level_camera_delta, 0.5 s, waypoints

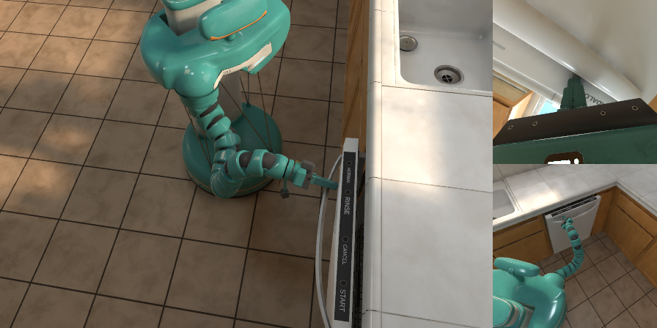R 225 1091 592, 94 12 -32, 15 69 71, 0. Camera 1925, -3 85 53, 100 4 0

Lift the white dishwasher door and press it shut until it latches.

R558492490499504497505
